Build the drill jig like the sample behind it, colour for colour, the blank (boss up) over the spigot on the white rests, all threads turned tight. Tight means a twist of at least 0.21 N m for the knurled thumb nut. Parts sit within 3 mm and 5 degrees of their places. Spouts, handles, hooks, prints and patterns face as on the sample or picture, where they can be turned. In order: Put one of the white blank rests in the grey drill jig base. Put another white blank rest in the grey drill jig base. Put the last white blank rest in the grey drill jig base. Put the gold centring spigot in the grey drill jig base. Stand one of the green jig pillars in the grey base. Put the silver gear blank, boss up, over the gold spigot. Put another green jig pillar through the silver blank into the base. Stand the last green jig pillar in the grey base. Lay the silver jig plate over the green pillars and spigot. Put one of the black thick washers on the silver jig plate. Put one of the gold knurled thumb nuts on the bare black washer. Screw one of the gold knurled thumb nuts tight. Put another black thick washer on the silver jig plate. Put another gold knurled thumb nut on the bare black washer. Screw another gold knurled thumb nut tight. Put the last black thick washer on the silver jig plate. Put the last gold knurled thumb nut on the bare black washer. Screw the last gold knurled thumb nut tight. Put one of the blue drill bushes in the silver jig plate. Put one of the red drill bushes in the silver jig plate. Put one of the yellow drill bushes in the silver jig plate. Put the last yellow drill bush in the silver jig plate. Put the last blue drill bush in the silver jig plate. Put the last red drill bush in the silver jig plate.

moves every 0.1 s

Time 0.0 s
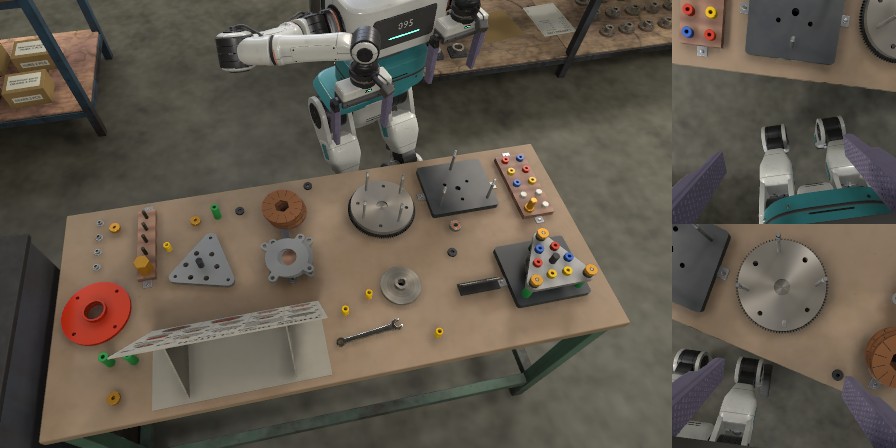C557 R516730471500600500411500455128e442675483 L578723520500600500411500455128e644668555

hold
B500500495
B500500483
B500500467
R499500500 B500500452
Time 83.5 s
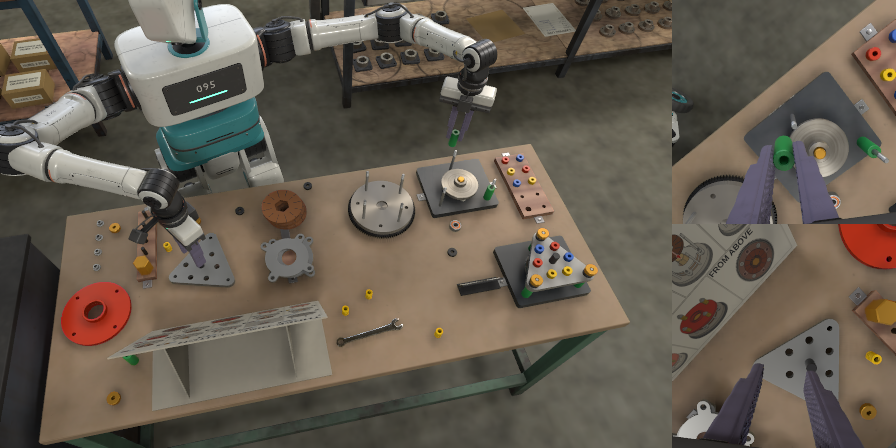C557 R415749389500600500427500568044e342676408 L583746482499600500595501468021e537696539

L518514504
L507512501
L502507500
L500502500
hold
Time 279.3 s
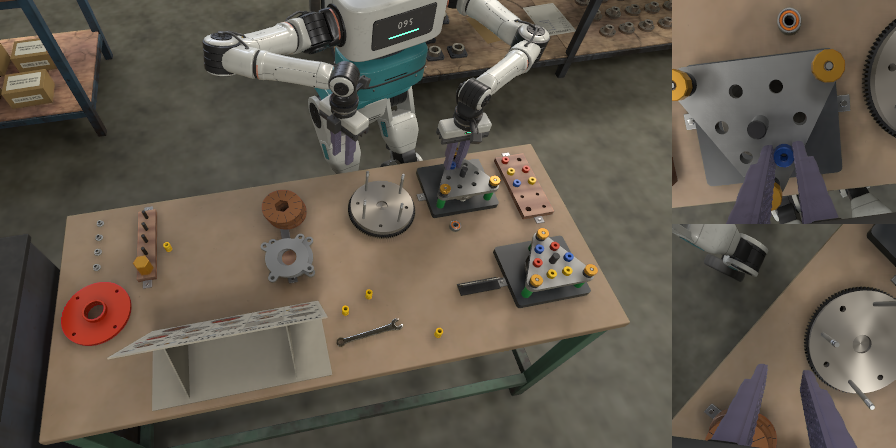C557 R504749466500600500570500429037e432682488 L583766473500600500403500477021e631706530

L500504500
L500501500500500500510
L500500500500500500509
hold
hold
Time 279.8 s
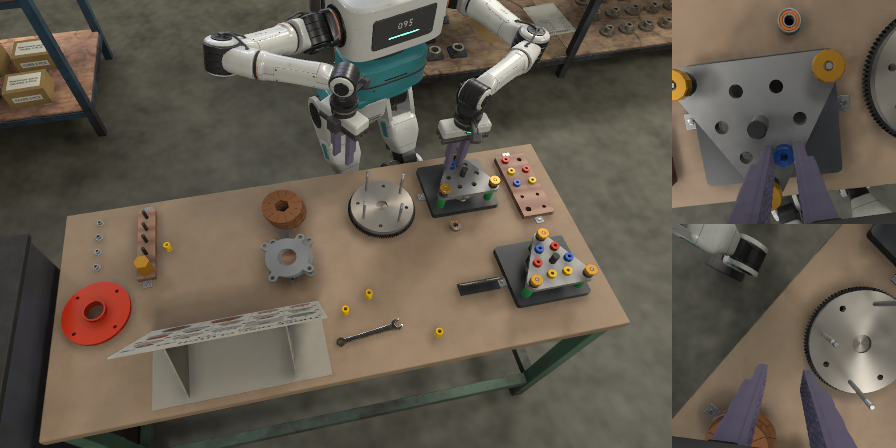C557 R504749466500600500570500429037e432682488 L583766473500600500403500477026e631706530

hold
hold
L500498500
L500492500
L501485500
L503476501500498500500
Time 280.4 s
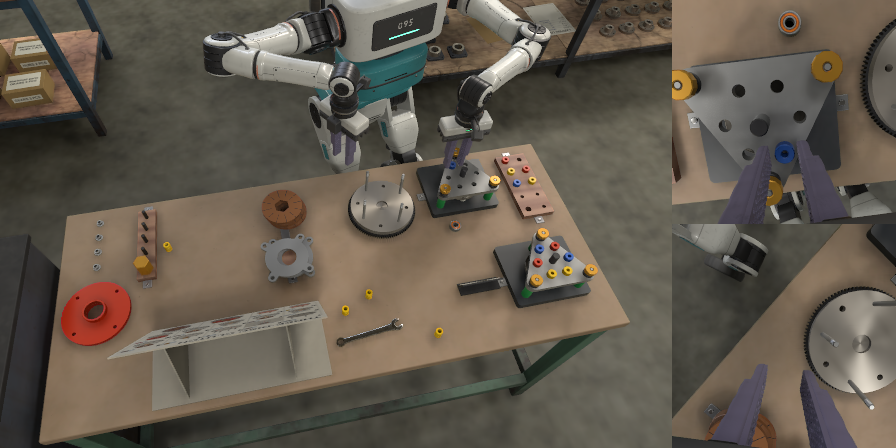C557 R504749466500600500570500429037e432682488 L584763473500600500403500477030e631704531

L508471503500496500503
L520475508500494500500
L532483512500494500500
L541492515501494500500
L546497518501494500500
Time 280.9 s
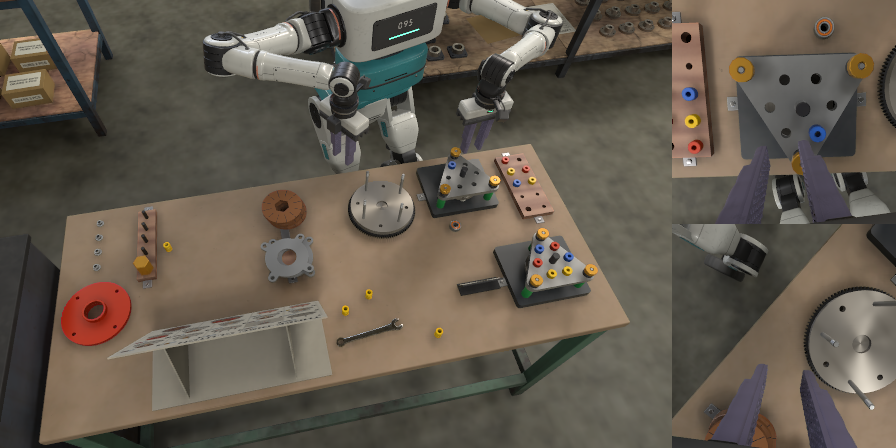C557 R504749466500600500570500429037e432682488 L597752478500600500405500468033e640699537

L547500518500494500500e531498530
L547501518500493500500e528499530
L545502517501493500500
L542506516501493500500
L535517514500493500500
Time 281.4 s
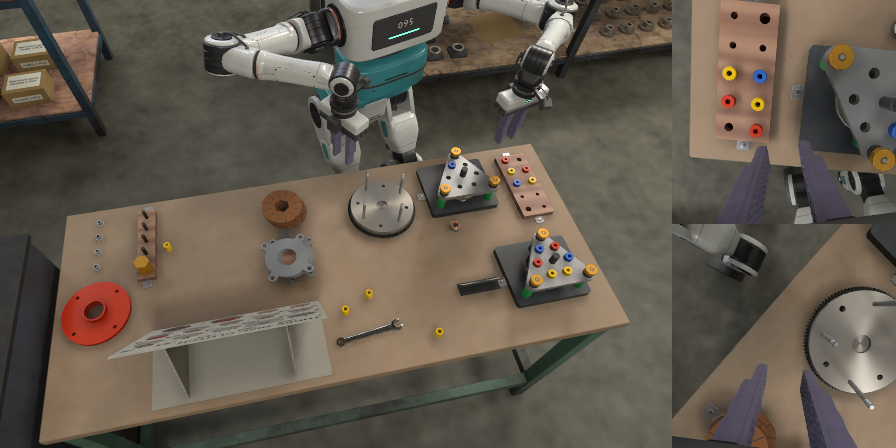C557 R504749466500600500570500429037e432682488 L621753488500600500410500456033e655701554

L527528511500493499500
L518537506501493499500
L510541503500494500500
L504533501500496500500
L501520501
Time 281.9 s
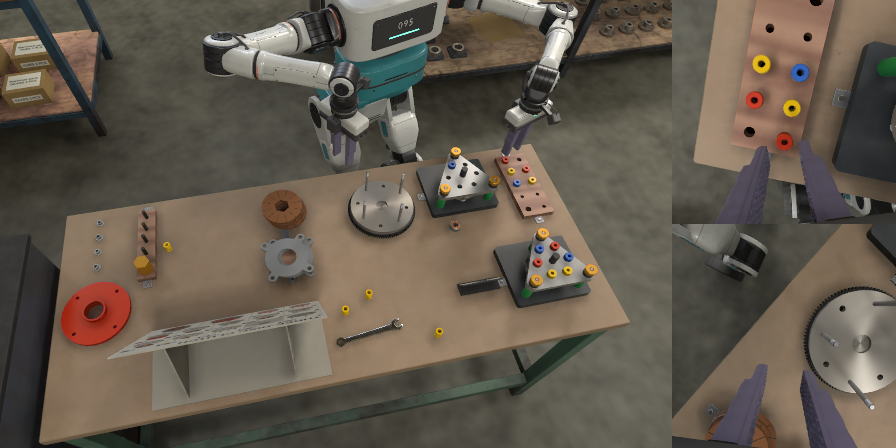C557 R504749466500600500570500429037e432682488 L630771491500600500416500446033e659709561

L499509500500499500500
hold
hold
hold
L500505500
L500511500
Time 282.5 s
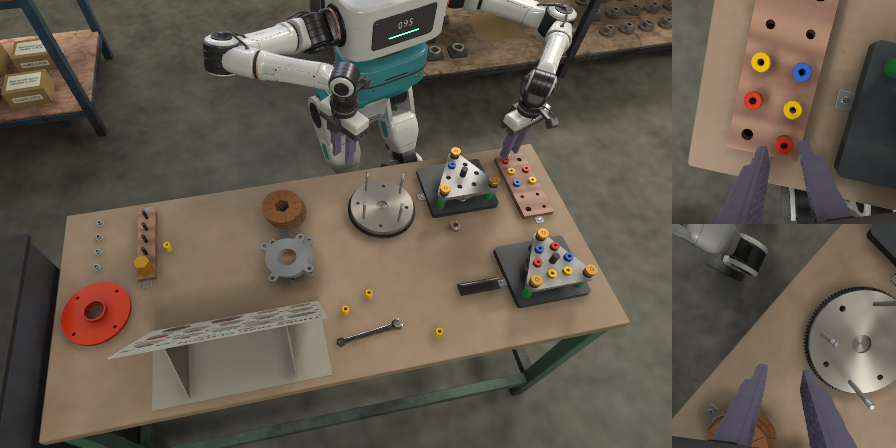C557 R504749466500600500570500429037e432682488 L630774491500600500416500445033e659710561

L500515500
L500516500
L500514500
L500511500
L500506500
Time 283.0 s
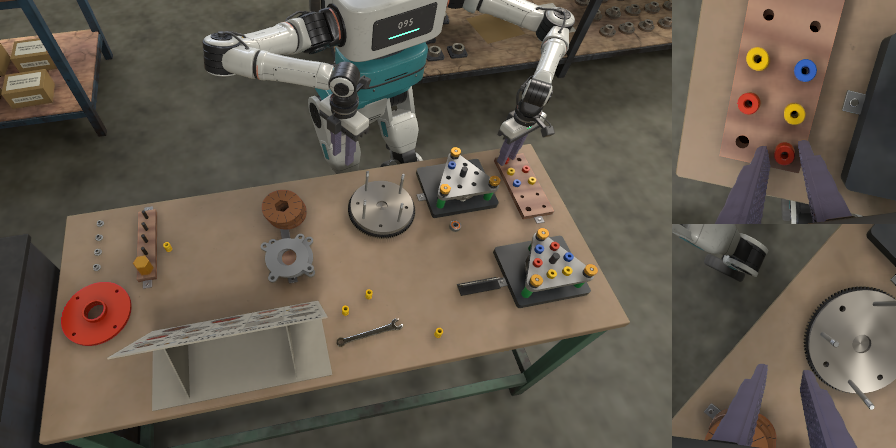C557 R504749466500600500570500429037e432682488 L630781491500600500416500445033e659714561

hold
hold
L500500500500500500468
hold
hold
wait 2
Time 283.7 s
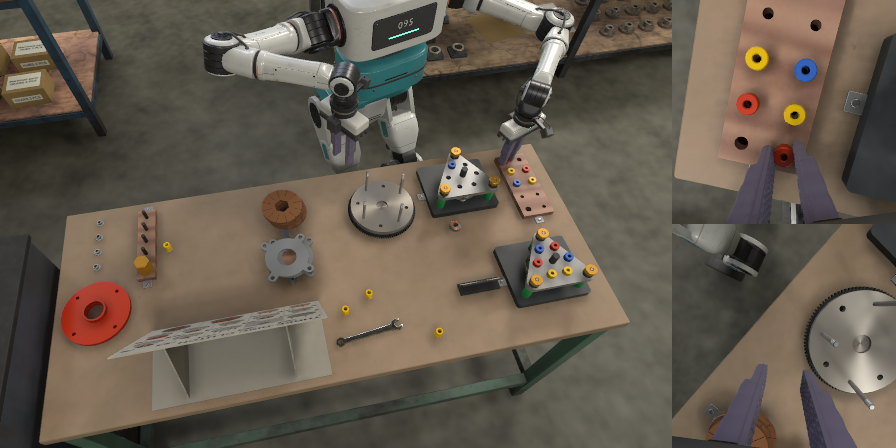C557 R504749466500600500570500429037e432682488 L630782491500600500416500445021e659714561

hold
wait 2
L500492500
L500482500
L499468500500498500500
L498458499500495500500
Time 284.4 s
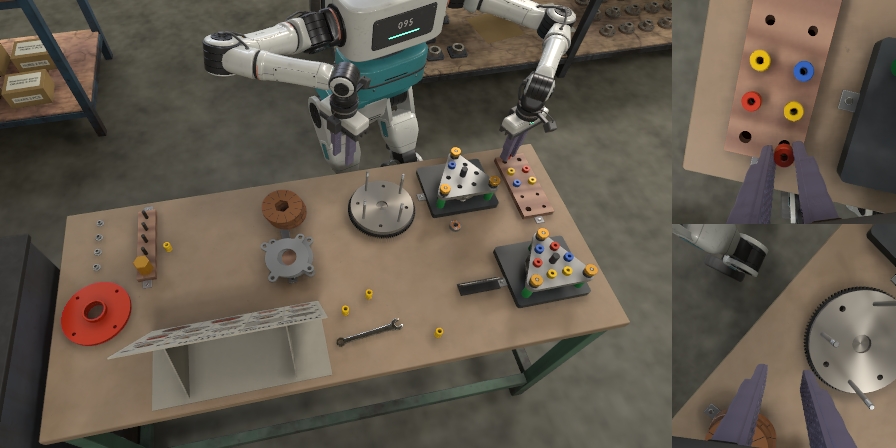C557 R504749466500600500570500429037e432682488 L630774492500600500417500444021e659711561

L494452497500492500500
L489452495500489500500
L480460491500487500500
L472472488500487500500
L464486484501487500500
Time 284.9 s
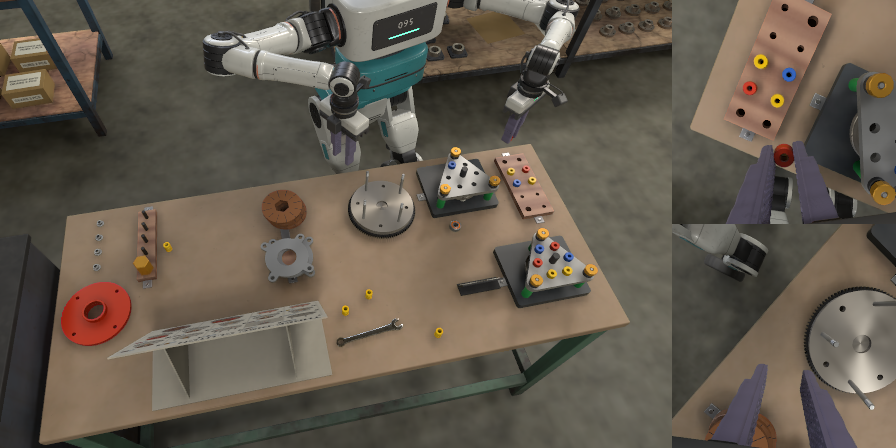C557 R504749466500600500570500429037e432682488 L622752488500600500430500429021e655701553

L457496482500488500500e476491470
L453501480500489500500
L454503480499490500500
L461510483499490500500
L471517488499490500500
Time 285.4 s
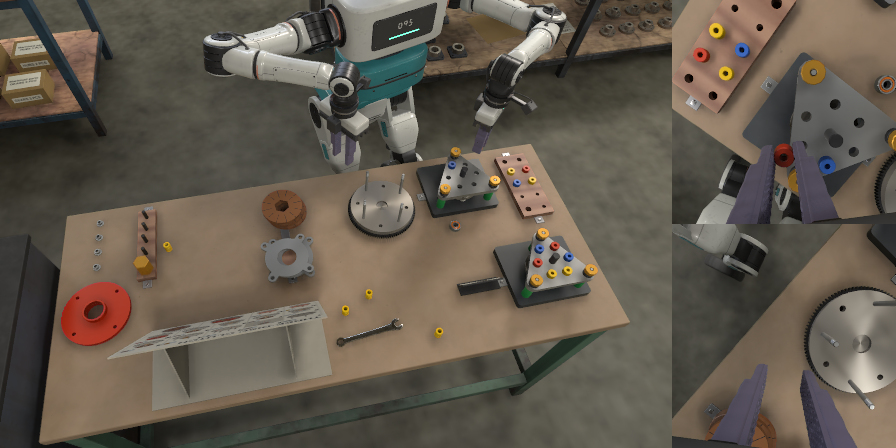C557 R504749466500600500570500429037e432682488 L598753477501600500447501415021e640699538

L484519493500492501500
L494517497500494501500
L498510499
L499503500
hold
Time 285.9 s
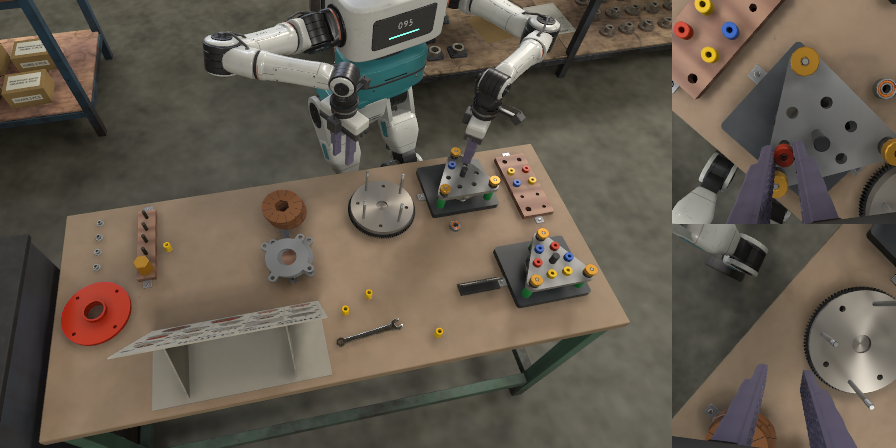C557 R504749466500600500570500429037e432682488 L594760475500600500455500411021e638702535

hold
L501504500
L501508500
L500509500
L500509500
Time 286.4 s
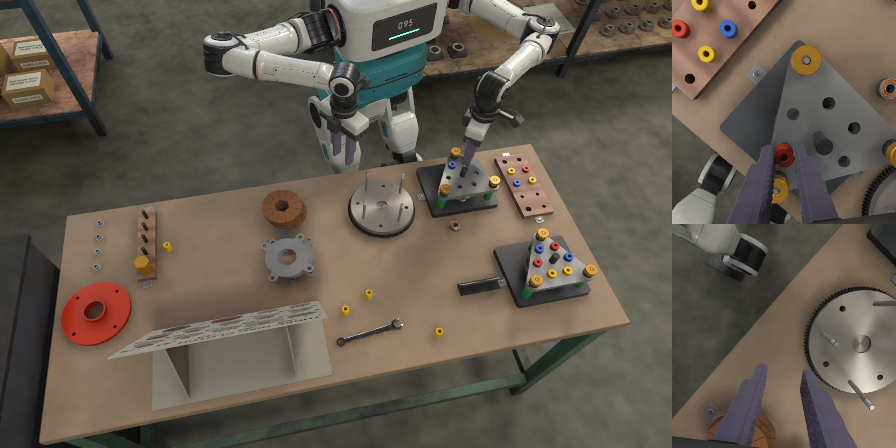C557 R504749466500600500570500429037e432682488 L594762475500600500455500411021e638703535

L500510500
L500510500
L500511500
L501511500
L501508500
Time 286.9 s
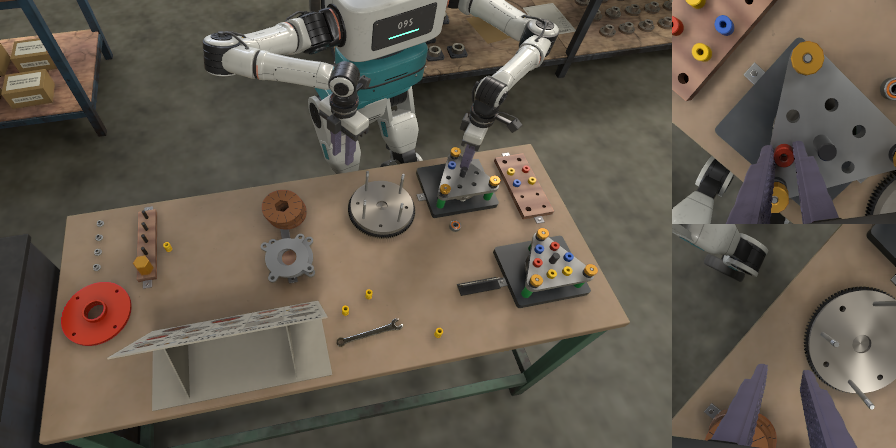C557 R504749466500600500570500429037e432682488 L594766475500600500455500411021e638705535

hold
hold
L501504500
L501501500500500500510
L501500500500500500509
hold
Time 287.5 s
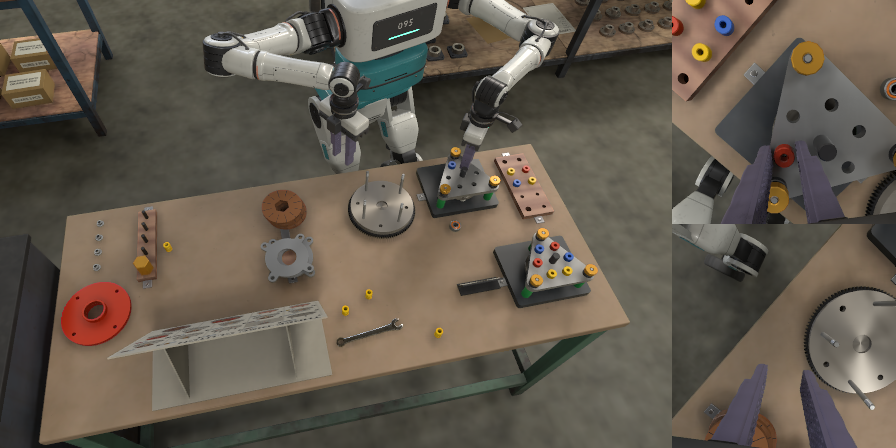C557 R504749466500600500570500429037e432682488 L594766475500600500455500411031e638705535

hold
L500499500
L500493500
L500486500
L502480501
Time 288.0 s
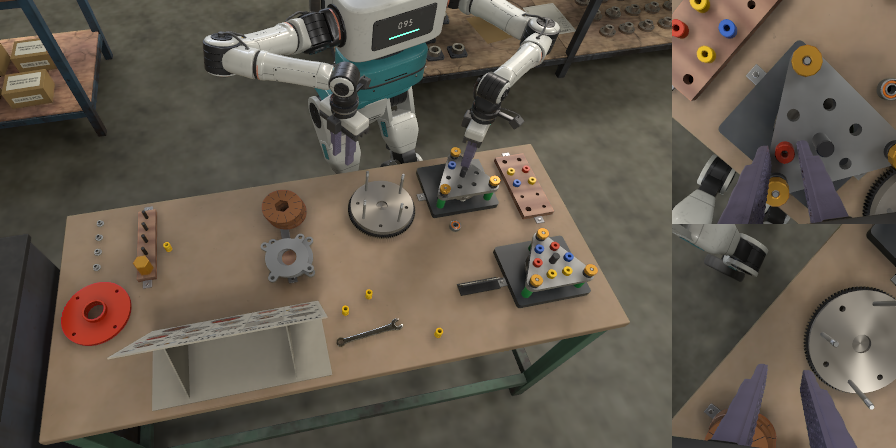C557 R504749466500600500570500429037e432682488 L594762475500600500455500411030e638704535

L507478501500501500503
L520481502
L533487504500502500500
L542494505
L546498506500502500500
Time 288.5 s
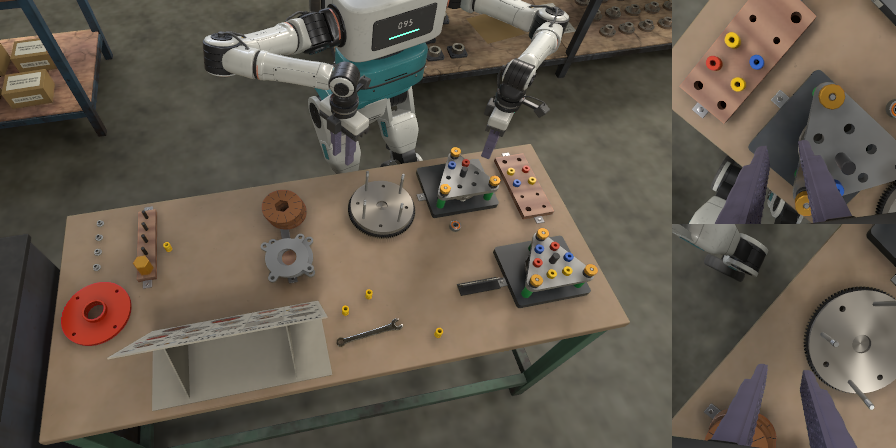C557 R504749466500600500570500429037e432682488 L610755477500600500452500412033e644700541

L547501506500502500500
L546504505500502500500
L539513504500502499500
L530523504500502499500
L520532503500502499500
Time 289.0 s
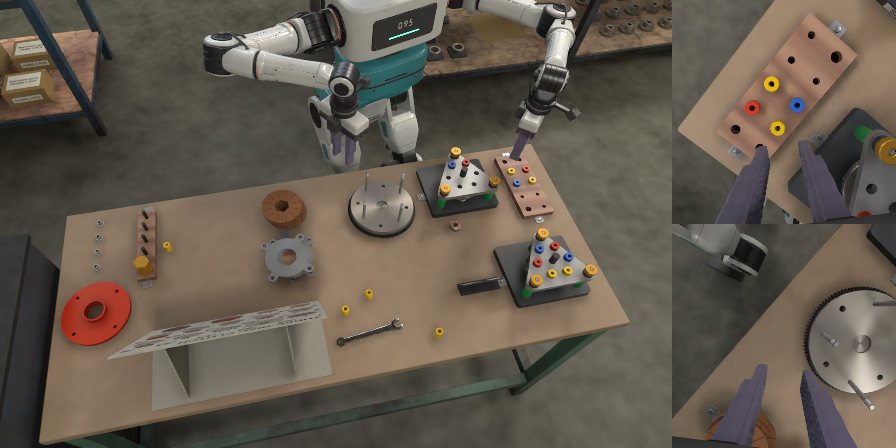C557 R504749466500600500570500429037e432682488 L630762480500600499449500414033e653703551

L512536501500502500500
L506530500
L502519500
L500509500
hold
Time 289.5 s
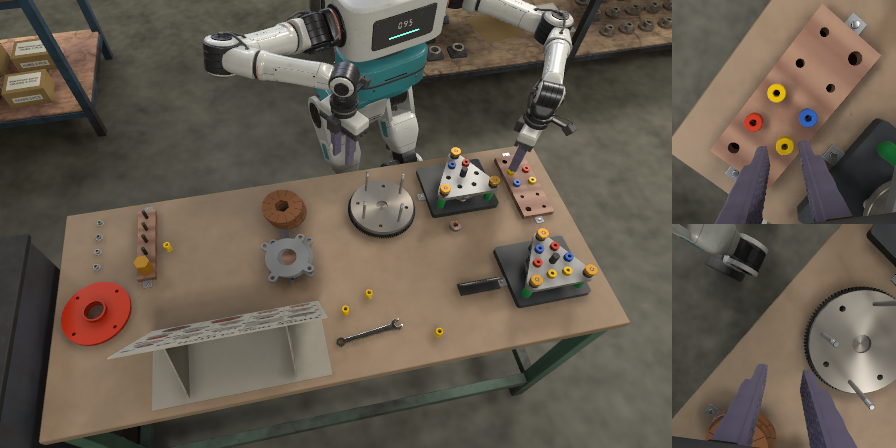C557 R504749466500600500570500429037e432682488 L633773480500600500447500415033e654709553

L499500500
hold
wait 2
L500505500
L499511500
L499515500
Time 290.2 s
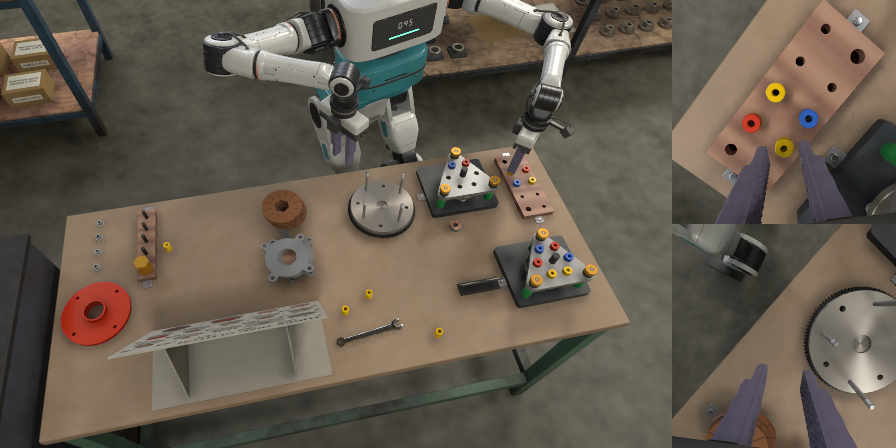C557 R504749466500600500570500429037e432682488 L632776480500600500448500415033e654710553

L500515500
L500514500
L500511500
L500506500
hold
